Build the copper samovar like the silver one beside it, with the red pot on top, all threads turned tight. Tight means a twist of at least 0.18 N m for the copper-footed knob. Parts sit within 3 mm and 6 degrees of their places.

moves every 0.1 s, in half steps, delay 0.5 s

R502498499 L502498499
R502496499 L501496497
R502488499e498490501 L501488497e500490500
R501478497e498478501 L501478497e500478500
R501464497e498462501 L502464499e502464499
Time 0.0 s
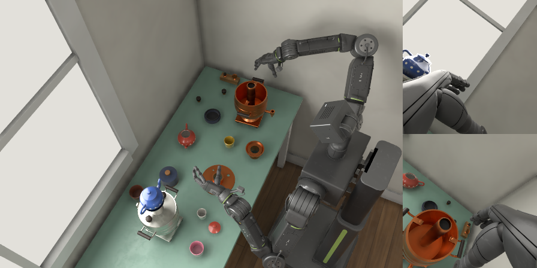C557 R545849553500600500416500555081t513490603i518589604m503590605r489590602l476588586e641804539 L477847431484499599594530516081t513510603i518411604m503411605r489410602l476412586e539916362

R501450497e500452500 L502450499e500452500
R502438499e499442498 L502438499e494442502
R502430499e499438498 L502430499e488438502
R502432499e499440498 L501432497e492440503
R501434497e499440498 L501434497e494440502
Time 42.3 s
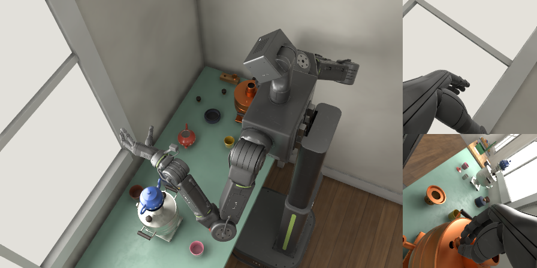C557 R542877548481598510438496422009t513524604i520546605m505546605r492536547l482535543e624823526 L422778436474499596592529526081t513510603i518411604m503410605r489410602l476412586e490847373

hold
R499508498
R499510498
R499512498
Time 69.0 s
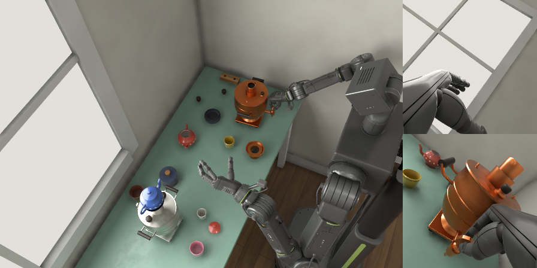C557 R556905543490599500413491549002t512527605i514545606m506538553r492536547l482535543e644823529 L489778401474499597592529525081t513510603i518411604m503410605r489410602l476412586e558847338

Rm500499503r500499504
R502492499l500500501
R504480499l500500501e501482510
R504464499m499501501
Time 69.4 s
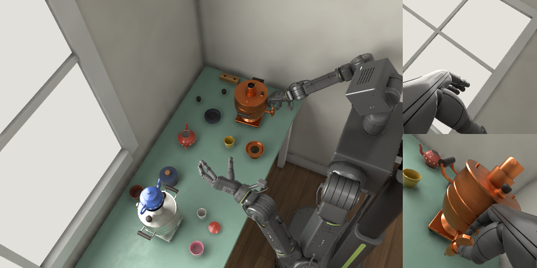C557 R556905543490599500413491549011t512523604i513555605m506537558r492535551l482533546e644823529 L489778401474499597592529525081t513510603i518411604m503410605r489410602l476412586e558847338

R506450500
R508446499
R508450499
R506462498
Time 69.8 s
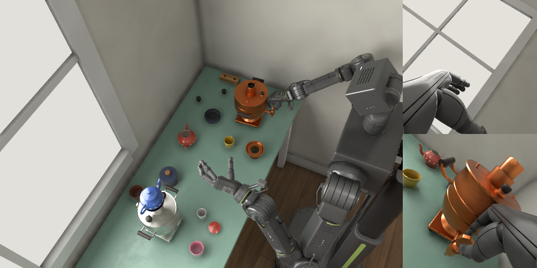C557 R556904543490599500413491549007t512525604i513554606m506536561r492534555l482533549e644823529 L489778401474499597592529525081t513510603i518411604m503410605r489410602l476412586e558847338

R504476499
hold
hold
hold
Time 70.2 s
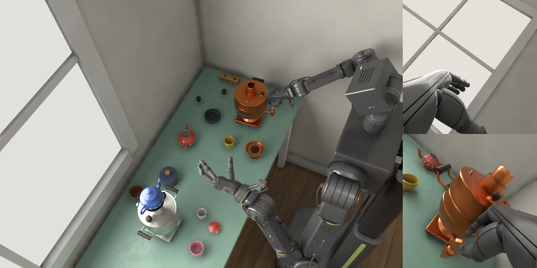C557 R556897543490599501413491549007t512525604i513553606m505537562r492534555l482533550e647817532 L489778401474499597592529525081t513510603i518411604m503410605r489410602l476412586e558847338

R502498495t500499500
R502500476498500501500t500494500i500506500
R503502448496502501500t500488500i500512500
R499500411492506503500t500484500i500516500
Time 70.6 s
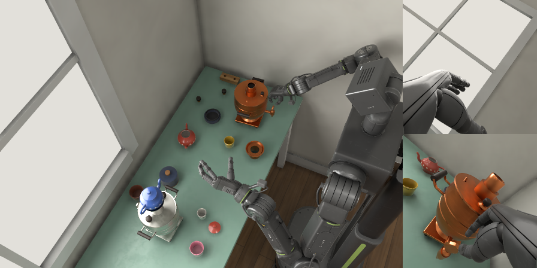C557 R557894543490599500413491549007t512525604i513553606m505537562r492534555l482533550e647815533 L489778401474499597592529525081t513510603i518411604m503410605r489410602l476412586e558847338

R494492384487510506500t500486500i500513500
R483472370482516508500
R471452372477520512500
R457426394477522512500e480526490
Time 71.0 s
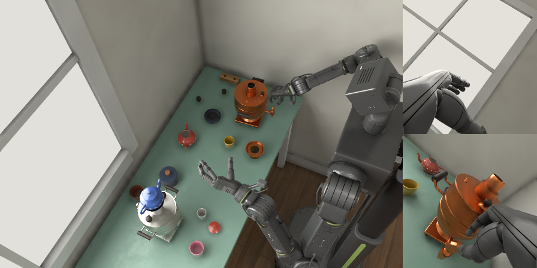C557 R557894540489599500413491549014t512521604i513558606m505537562r492534555l482533550e648816532 L489778401474499597592529525081t513510603i518411604m503410605r489410602l476412586e558847338

R448412421479520512500
R448412448484514510500
R458426470489508506500
R473450484
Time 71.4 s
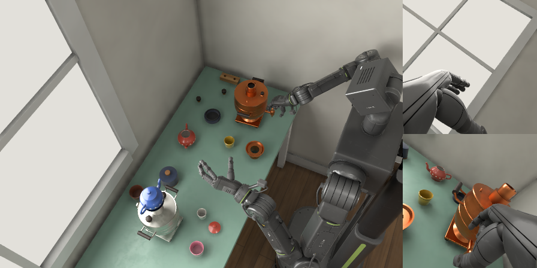C557 R555891521485599492418492556034t512507604i513571606m505537562r492534555l482533550e649821529 L489778401474499597592529525081t513510603i518411604m503410605r489410602l476412586e558847338

hold
hold
hold
hold
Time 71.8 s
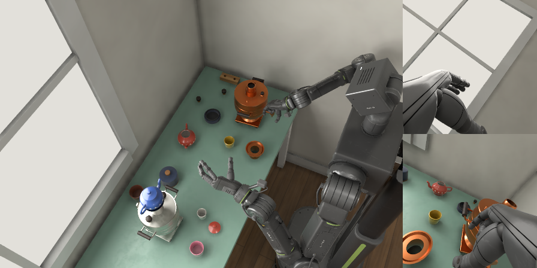C557 R547878511479597484424494564035t512507604i513571606m505537562r492534555l482533550e644824529 L489778401474499596592529525081t513510603i518411604m503410605r489410602l476412586e558847339

hold
B502499501
B509497504
B518495509
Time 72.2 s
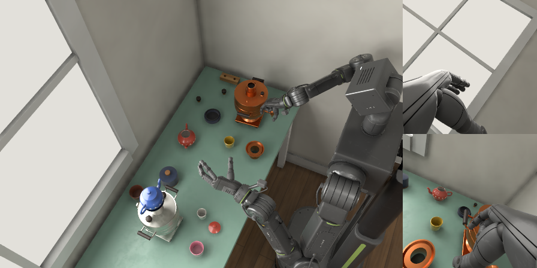C557 R545875510479596484424494565035t512507604i513571606m505537562r492534555l482533550e643824529 L489778401474499597592529525081t513510603i518411604m503410605r489410602l476412586e558847338

B528492515
B537490519
B545487523
B552486526
B556485529
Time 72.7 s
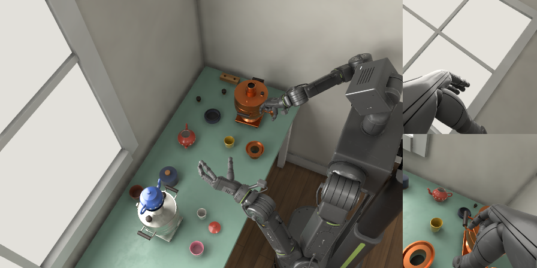C557 R542874511478596484423494564035t512507604i513571606m505537562r492534555l482533550e639824532 L488777401473498596592530527081t513510603i518411604m503410605r489410602l476412586e556847340

B559484530
B560484530
B560484530
B558484530
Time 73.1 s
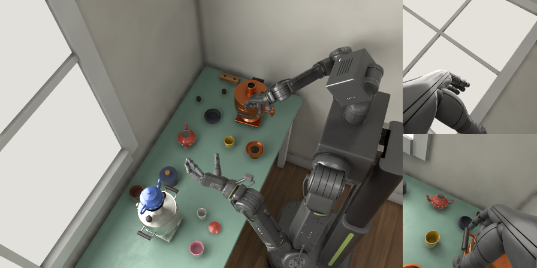C557 R521875519480596482419494559035t512507604i513571606m505537562r492534555l482533550e617824545 L474778406466499594590529532081t513510603i518411604m503410605r489410602l476412586e547847349

B554485528
B549487525
B542488521
B535490518
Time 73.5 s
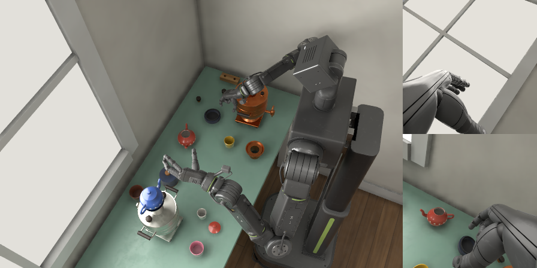C557 R492875527482596480414494551035t512507604i513571606m505537562r492534555l482533550e586824561 L455778410458499591587529540081t513510603i518411604m503410605r489410602l476412586e533847359

B525493513
B516496508
hold
hold
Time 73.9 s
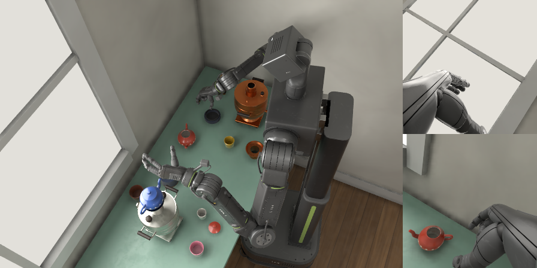C557 R467875531483596479411494545035t512507604i513571606m505537562r492534555l482533550e559823573 L439778413452499587583529547081t513510603i518411604m503410605r489410602l476412586e521847368

hold
hold
hold
R498504505
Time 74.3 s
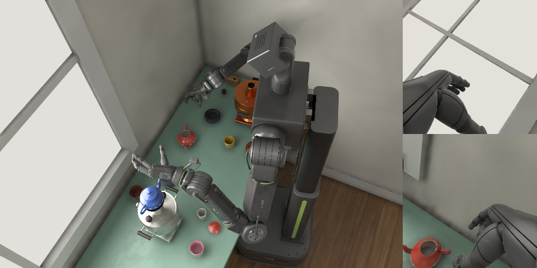C557 R458875533484596478410494542035t512507604i513571606m505537562r492534555l482533550e548823577 L433778413449499586582529549081t513510603i518411604m503410605r489410602l476412586e517847370

R501514521502508499500
R505528540505516496500
R510550566508528493500
R511568587509536490500
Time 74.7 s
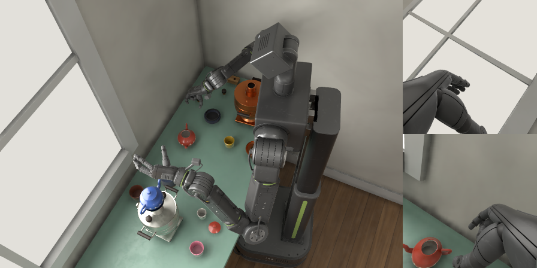C557 R459874532484596479410494542035t512507604i513571606m505537562r492534555l482533550e548824576 L434778412449499586582529549081t513510603i518411604m503410605r489410602l476412586e517847370

R512584604511542490500
R510592611511544488500
R511598612510544486500
R511598612509544484500e481530477
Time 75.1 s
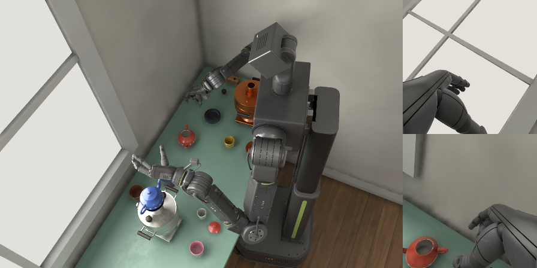C557 R459878537484597481413495548035t512507604i513571606m505537562r492534555l482533550e549824576 L434778413449499586582529549081t513510603i518411604m503410605r489410602l476412586e517847370

R508600611509544484500e471534472
R505600613511544483500e459536466
R500598610511542483500
R495594603509538484500
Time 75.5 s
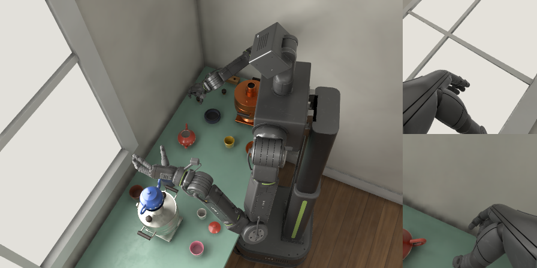C557 R460892554487599490425497566035t512507604i513571606m505537562r492534555l482533550e550828574 L434778413449499586582529549081t513510603i518411604m503410605r489410602l476412586e517847370

R489578586506530487500
R489560567504520492500
R491536541
hold
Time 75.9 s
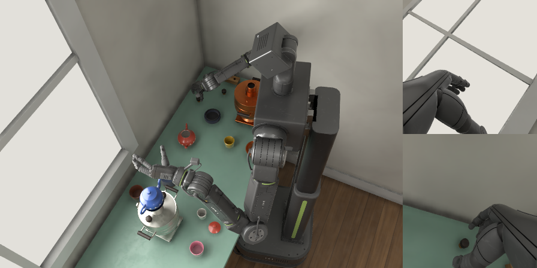C557 R461908572494600496443500582035t512507604i513571606m505537562r492534555l482533550e545833569 L434778413449499586582529549081t513510603i518411604m503410605r489410602l476412586e517847370

R498504507502502499500
hold
hold
hold
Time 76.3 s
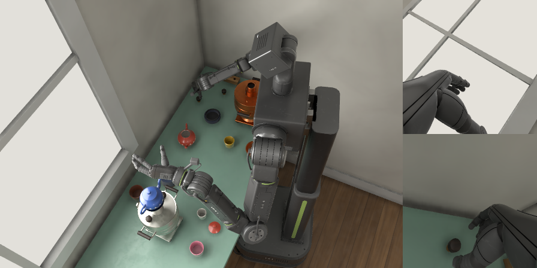C557 R460919585500600499454501589035t512507604i513571606m505537562r492534555l482533550e537837563 L434778413449499586582529549081t513510603i518411604m503410605r489410602l476412586e517847370

R502514499t500504500i500498500
R504528499t500506500i500496500
R504542499
R503548497t500505500i500496500
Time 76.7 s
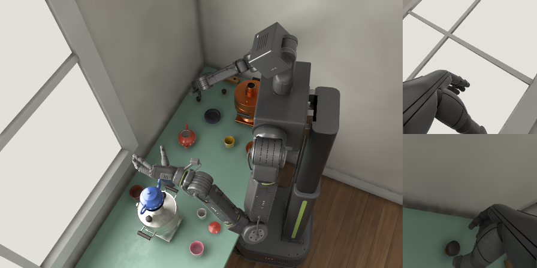C557 R459920585500600500455500589035t512507604i513571606m505537562r492534555l482533550e535837562 L434778413449499586582529549081t513510603i518411604m503410605r489410602l476412586e517847370

R504546499t500504500i500495500
R504538499t500504500i500495500
R504526499t500504500i500494500
Rt500504500i500494500
Rt500504500i500494500
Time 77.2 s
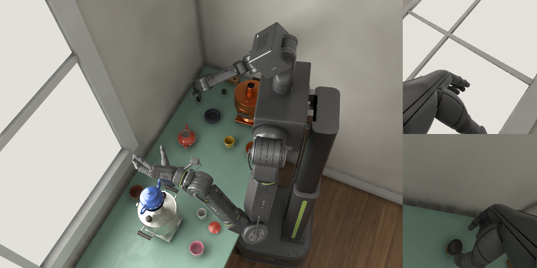C557 R459925586500600500455500589028t512512604i513568606m505537562r492534555l482533550e533840559 L434778413449499586582529549081t513510603i518411604m503410605r489410602l476412586e517847370

Rt500504500i500494500
Rt500504500i500494500
Rt500504500i500494500
Rt500502500i500496499
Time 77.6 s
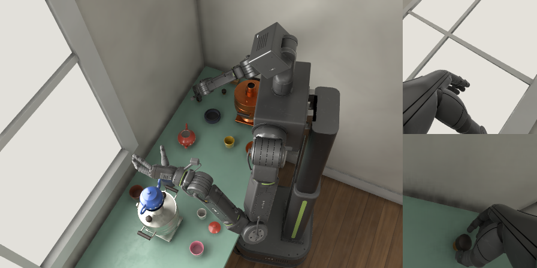C557 R460931585500600500455500589021t513516604i513562606m505537562r492534555l482533550e530841555 L434778413449499586582529549081t513510603i518411604m503410605r489410602l476412586e517847370

Rt501508498i501491497m500500499r500500499l500500499
Rt501514496i502486495m500500497r500500497l500500498
Rt501516496i502485495l501500498
Rt501517496i502485495m500500497l501500498
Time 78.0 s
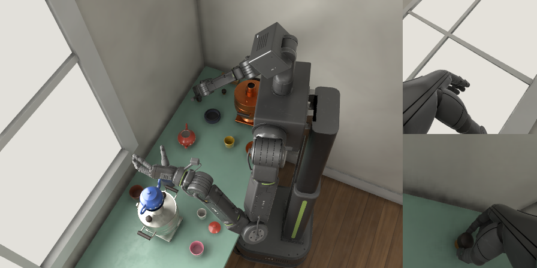C557 R460931585500600500455500589014t513520605i513556606m505537562r492534555l482533550e530841555 L434778413449499586582529549081t513510603i518411604m503410605r489410602l476412586e517847370

Rt501516496m500500497r500500498l501500498
Rr500500498
Rm500500497r500500498l500500498
hold
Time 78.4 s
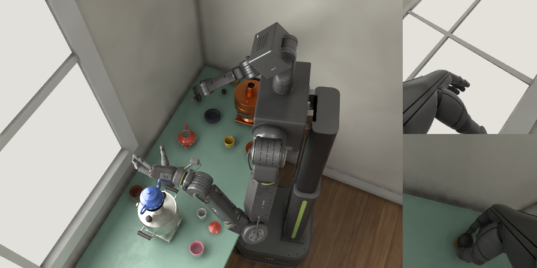C557 R460931585500600500455500589013t513520604i513554605m505537560r492534553l482533548e530841555 L434778413449499586582529549081t513510603i518411604m503410605r489410602l476412586e517847370

Rm500500498r500500498l500500498
R502496499m500500498r500500498
R502478499
R502458495500496500500
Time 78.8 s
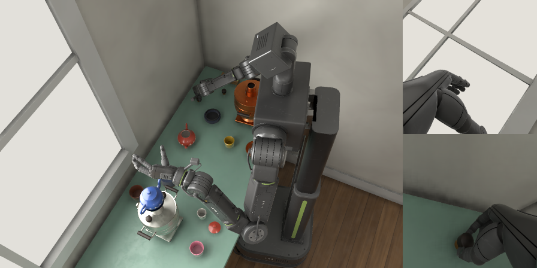C557 R460931585500600500455500589013t513520604i513554605m505537556r492533551l483533546e530841555 L434778413449499586582529549081t513510603i518411604m503410605r489410602l476412586e517847370

R502434480500486500500m500501498r499501499l500501499
R504418463500474500500e554466560
R506408439500462500500e558458565
R510404423500456500500
R511406409498452501500
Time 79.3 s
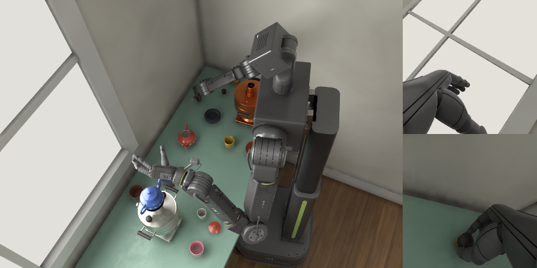C557 R460929585500600500455500589013t513520604i513554605m505537554r492533549l483533544e532841557 L434778413449499586582529549081t513510603i518411604m503410605r489410602l476412586e517847370

R509408404497452499500r500501499l500501500
R509410404497450499500
R507412404499450498500
R507410409500450500500
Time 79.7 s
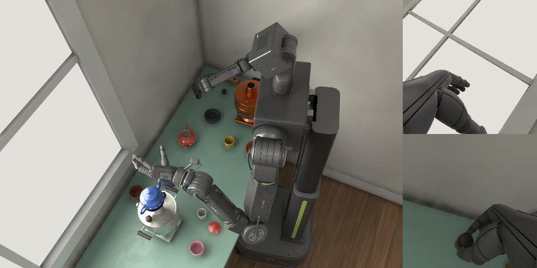C557 R460915578500600501441499580013t513520604i513554605m505538552r491534548l482534543e541835566 L434778413449499586582529549081t513510603i518411604m503410605r489410602l476412586e517847370

R506408411500450500500
R502404419497450499500
R500398426497450499500e493450530
R495392442497452499500
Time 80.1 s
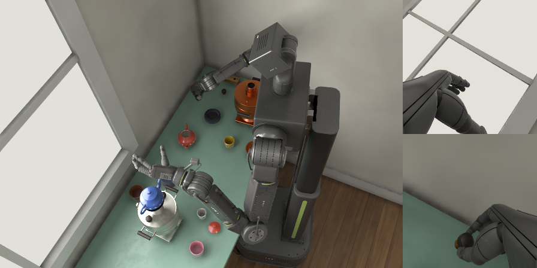C557 R461901563500600500422500562013t513520604i513554605m505538552r492535547l482535543e546829572 L434778413449499586582529549081t513510603i518411604m503410605r489410602l476412586e516847370

R493388462500456500500
R490400484500466500500
R490420501500476500500
R492450507
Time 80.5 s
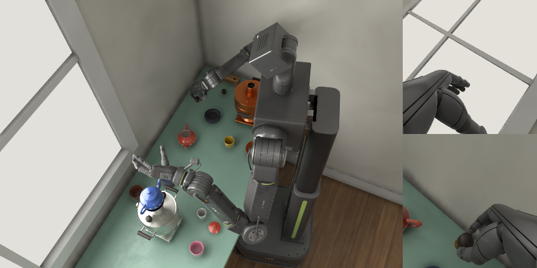C557 R462887550500600501408500540013t513520604i513554605m505538552r492535547l482535543e547822577 L434778413449499586582529549081t513510603i518411604m503410605r489410602l476412586e516847370

hold
R499488503
hold
hold
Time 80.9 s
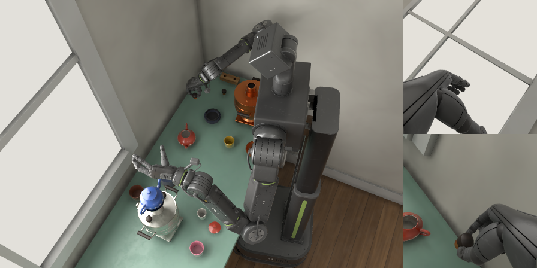C557 R460871546500600501402500520013t513520604i513554605m505538552r492535547l482535543e546814581 L434778413449499586582529549081t513510603i518411604m503410605r489410602l476412586e516847370

hold
B499501499
B494505495
B484512486
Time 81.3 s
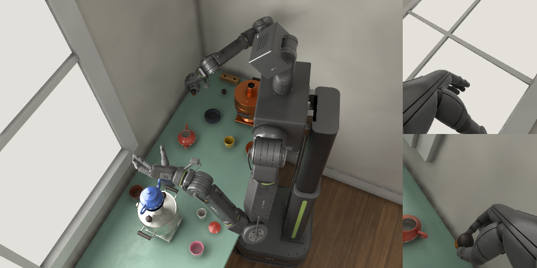C557 R459868547501600501402501518013t513520604i513554605m505538552r492535547l482535543e546812582 L434778413449499586582529549081t513510603i518411604m503410605r489410602l476412586e516847370

Rt500516495r500501500l500500499 B472521475
B462529466
B456535460
B452538457
B451539456
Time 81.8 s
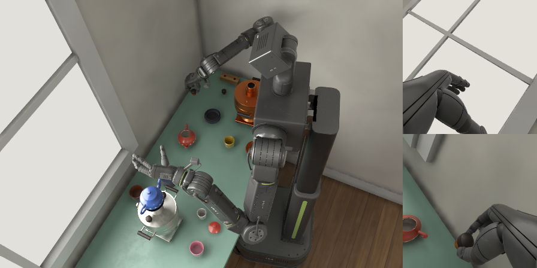C557 R461868547501600500402501519013t513520604i513554605m505538552r492535547l482535543e551812580 L434778413450499587583529548081t513510603i518411604m503410605r489410602l476412586e517847368

B454537457
B459532462
B467526469
R499502504 L499500504 B477518479
